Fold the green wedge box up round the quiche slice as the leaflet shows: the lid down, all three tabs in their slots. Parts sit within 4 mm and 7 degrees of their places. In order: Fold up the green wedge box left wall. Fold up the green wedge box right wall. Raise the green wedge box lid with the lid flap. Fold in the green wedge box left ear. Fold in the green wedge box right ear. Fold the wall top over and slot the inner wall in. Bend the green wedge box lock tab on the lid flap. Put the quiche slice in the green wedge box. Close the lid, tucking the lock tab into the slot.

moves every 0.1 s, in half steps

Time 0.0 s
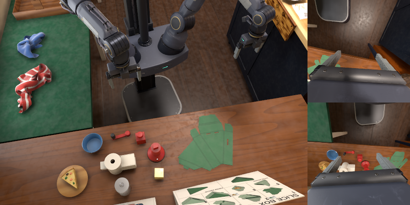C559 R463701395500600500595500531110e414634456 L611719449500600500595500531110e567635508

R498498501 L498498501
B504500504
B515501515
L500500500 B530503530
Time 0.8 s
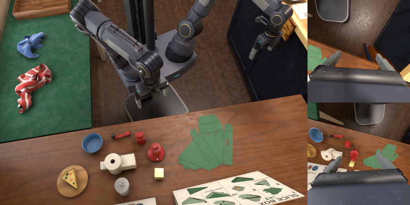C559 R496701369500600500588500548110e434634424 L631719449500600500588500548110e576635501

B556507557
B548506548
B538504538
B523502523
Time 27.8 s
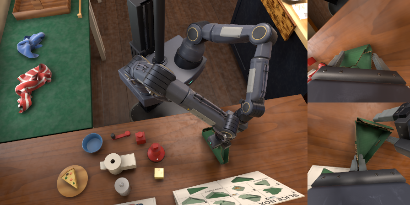C559 R565751339502600502591497542002e500656366 L578766365464593502585534461081e611674433

R507518507496500505500 L487492492506508517500
R504518507497500502500 L493494493502494511500
L492496491499482506500
L491498489496476505500
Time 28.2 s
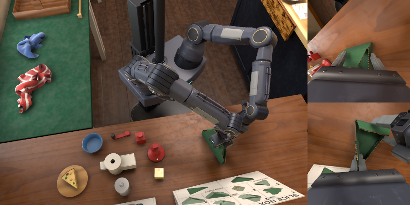C559 R566751340500600501591500542002e502656366 L577765363457590501585541466076e612678432

L492500488495474503500
L495502489496474501500
L495506489497476499500
L497508488496474498500
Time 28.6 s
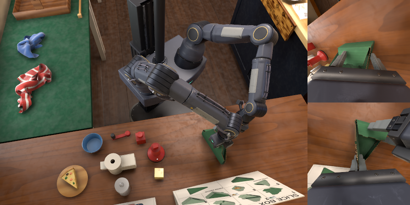C559 R566751340500600501591500542002e502656366 L576766361457590491589541480076e613676434

L496512483496472493500
L497518481497468488500
L500520486503472486500
L508516495506478487500
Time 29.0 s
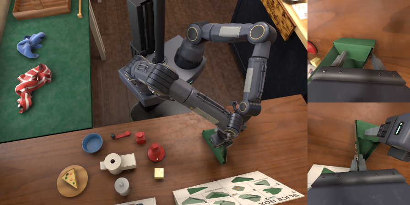C559 R566751340500600501591500542002e502656366 L576768358467593484594533499075e609672433

L512516497507480488500
L517514501509480485518
L528518503512486478500
L536520508516494473534e466496474
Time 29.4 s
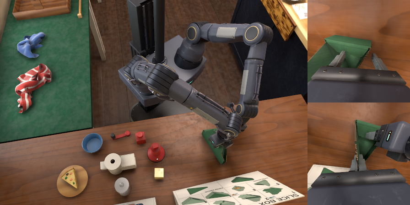C559 R566751340500600501591500542002e502656366 L581771358480597488597522511090e603669429

L539520515519498474500
L536516519517500475500
R499522503498500501500 L527512516511504476500
L515508512507506478500
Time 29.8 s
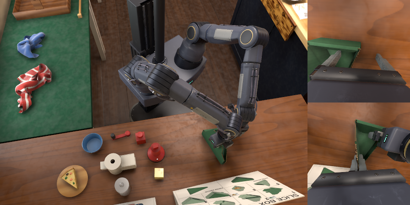C559 R566751340499600501591500542002e502656366 L587774360496600497599505512110e597669425

R499524503 L504504517507504486500
R499524503497500499500 L498502525510502493500
L495500529512500500500
L493500533510502501500
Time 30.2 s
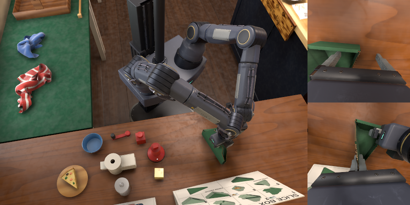C559 R566751340499600500591501542002e503656367 L587773363499600502599501512110e594667424

L493506533509504499500
R494524494 L497510528
L498518525
L499524524
